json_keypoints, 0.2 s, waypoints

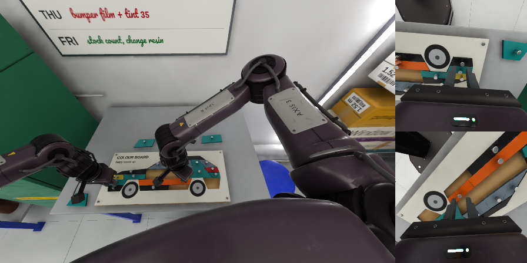R 341 -6 55, 1 -1 -100, 79 61 0, 24. L 396 291 54, 0 0 -100, 27 96 0, 24. Base. Camera 125 -18 647, 58 -17 -79, -28 -96 0
{"right": {"points": [340.2, -5.1, 174.6, 323.6, -19.2, 54.6, 358.2, 7.5, 54.6]}, "left": {"points": [395.2, 291.2, 174.4, 401.4, 311.7, 54.3, 389.7, 269.7, 54.5]}, "base": [0.0, 0.0, 0.000]}

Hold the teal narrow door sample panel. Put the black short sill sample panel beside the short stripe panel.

{"right": {"points": [370.1, -14.8, 180.3, 349.2, -21.7, 60.3, 391.3, -9.9, 60.2]}, "left": {"points": [425.0, 273.5, 180.0, 430.3, 294.1, 59.9, 418.7, 252.1, 60.1]}, "base": [-0.1, 0.0, 0.000]}
